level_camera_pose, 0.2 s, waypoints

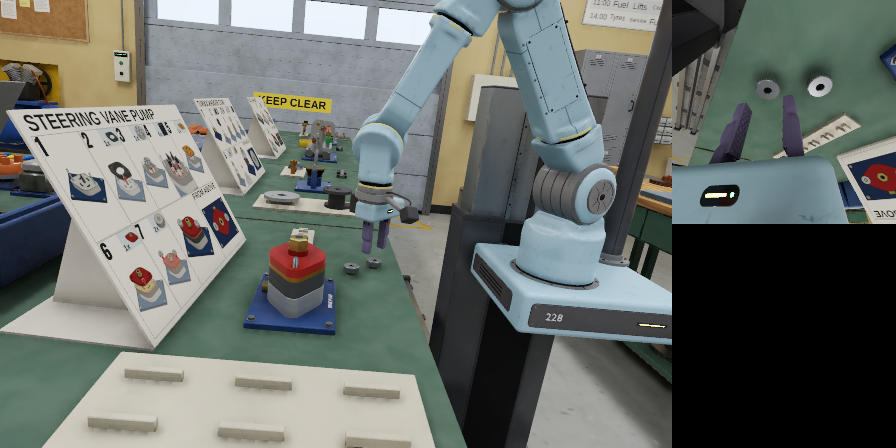R 86 265 792, 1 100 0, -65 0 -76, 39. Camera 312, 3 28 96, 100 -9 0
R522566448501600500435500424039

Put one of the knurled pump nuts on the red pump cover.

R523569448501600500435500424039
